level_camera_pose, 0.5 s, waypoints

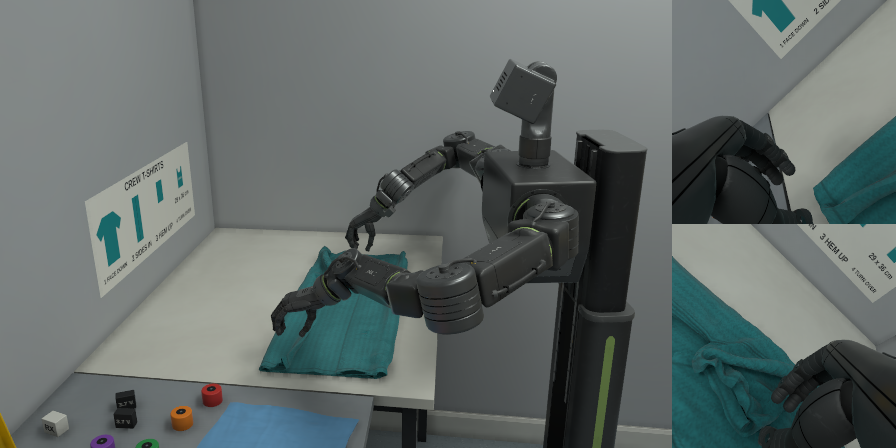R 53 678 1675, 0 100 0, -97 0 22, 21, tips 12 23 104, 18 56 105, 3 57 105, -10 56 102, -24 58 91. L -109 674 1216, -24 97 4, 95 25 -16, 30, tips 13 -18 104, 18 -60 106, 3 -61 105, -11 -61 103, -23 -63 92. Base. Camera 775, -1 34 94, 100 3 0
R513670669500600500403500522021t500500500i500500500m500500500r500500500l500500500 L473668554476597504595525484030t500500500i500500500m500500500r500500500l500500500 B500500500

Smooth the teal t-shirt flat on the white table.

R504678667500600500409500541014t500506498i500495499m500498499 L473668554476597504595525483030r500501500
